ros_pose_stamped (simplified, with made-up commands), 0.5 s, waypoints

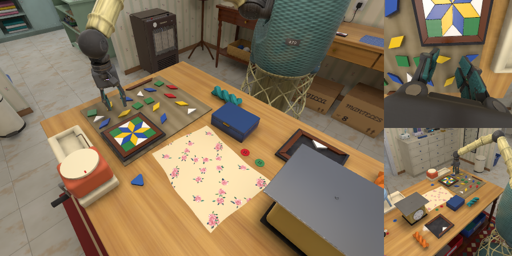R 745 -600 105, 0 1 -100, 74 -67 -1, 48. Base. Camera 1185 -67 577, -64 -29 -71, -40 92 -1
pose: {position: {x: 0.7446, y: -0.6002, z: 0.1049}, orientation: {x: -0.915, y: -0.404, z: -0.002, w: 0.007}}
gripper: {position: 0.0477}
base: {forward: 0.0000, left: 0.0000, turn_left: 0.000}

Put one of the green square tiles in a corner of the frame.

pose: {position: {x: 0.7664, y: -0.7293, z: 0.0641}, orientation: {x: -0.926, y: -0.377, z: -0.001, w: 0.001}}
base: {forward: 0.0002, left: 0.0000, turn_left: 0.000}
